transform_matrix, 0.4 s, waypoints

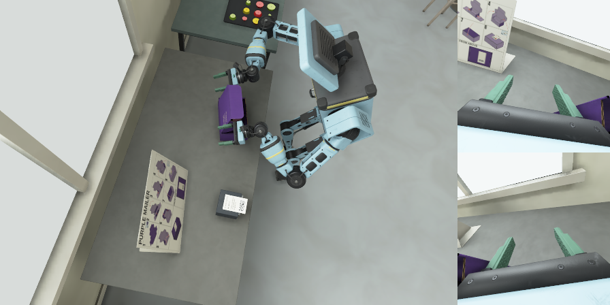R 631 -152 158, 95 4 -32, 3 -100 -3, 81. L 631 171 156, 95 -3 -32, -3 -100 1, 81. Base. Camera 765 807 1464, -12 -38 -92, -99 8 9
right matrix: 0.324 0.031 0.946 0.631 -0.014 -0.999 0.037 -0.152 0.946 -0.025 -0.323 0.158; gripper: 0.081
left matrix: 0.322 -0.028 0.946 0.631 0.005 -1.000 -0.031 0.171 0.947 0.015 -0.322 0.156; gripper: 0.081
base: 0.000 0.000 0.000

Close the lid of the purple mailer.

right matrix: 0.199 0.038 0.979 0.601 -0.007 -0.999 0.041 -0.146 0.980 -0.015 -0.198 0.141; gripper: 0.085
left matrix: 0.193 -0.029 0.981 0.602 -0.002 -1.000 -0.029 0.164 0.981 0.003 -0.193 0.139; gripper: 0.085
